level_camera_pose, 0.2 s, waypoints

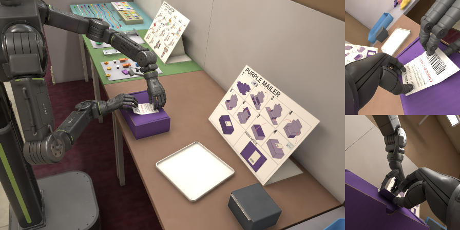R -125 701 1011, 82 49 29, 49 -87 9, 22, tips 14 20 105, 17 54 105, 4 55 105, -11 55 102, -23 54 92. L -41 719 1044, 2 100 2, -48 -1 88, 34, tips 15 -16 105, 19 -63 105, 3 -63 105, -10 -64 102, -23 -66 92. Base. Camera 807, 4 59 80, 100 -6 0
R469675503582549529549413509022t500500500i500500500m500500500r500500500l500500500 L490680511502600502452499588034t500500500i500500500m500500500r500500500l500500500 B500500500

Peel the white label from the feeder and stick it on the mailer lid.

R465671492582549529549413509038t497492498i500509500m500508500r500507500l499511500 L490682512502600503451498587036t497499500i498497501m499500500
